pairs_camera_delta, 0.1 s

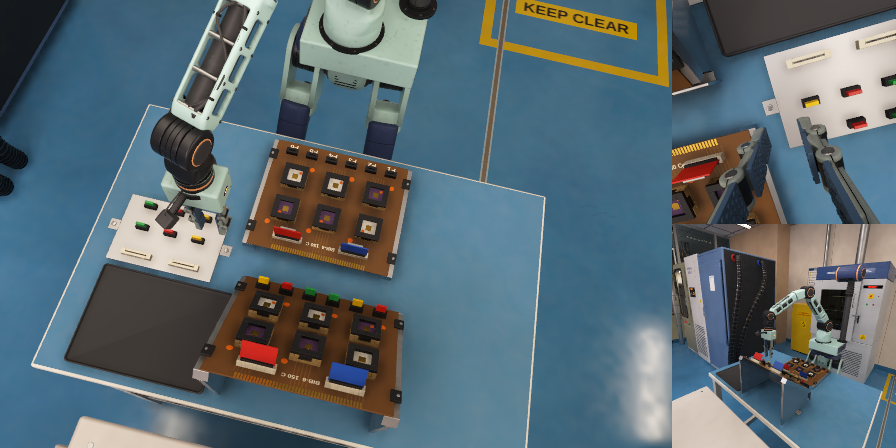R -238 -3 1023, -7 41 91, -97 -23 3, 33. Base. Camera 1918, 7 -40 -91

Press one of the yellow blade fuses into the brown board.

position x=-39 y=+9 z=+29 rotation rx=+0.0 ry=-0.5 rz=+0.2 | base forward=+0 left=+0 turn_left=+0.0
